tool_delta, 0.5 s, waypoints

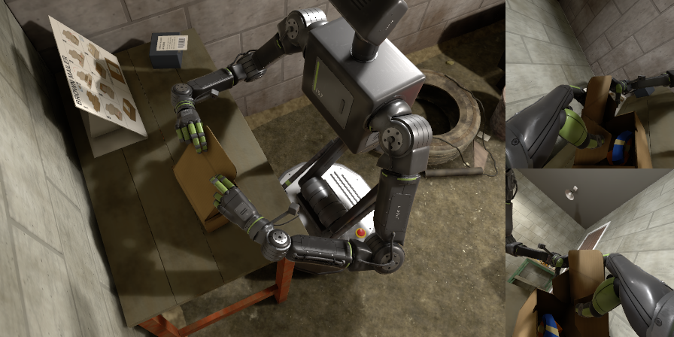R -175 1028 642, 28 45 -85, 10 -89 -44, 70, tips 15 4 125, 24 90 125, 6 89 125, -10 40 66, -21 39 59. L -104 1035 514, -48 59 65, 51 79 -33, 70, tips 15 -5 124, 24 -90 125, 6 -89 125, -10 -40 66, -21 -39 59. Base. Camera 1995, -2 87 49, 100 2 0

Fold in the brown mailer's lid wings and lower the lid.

R511473496494490479498t500501500i499498500m500500500r500499500l500500499 L511521508505487518498t500499500i500501500m500500500r500500500l500500500 B500500500
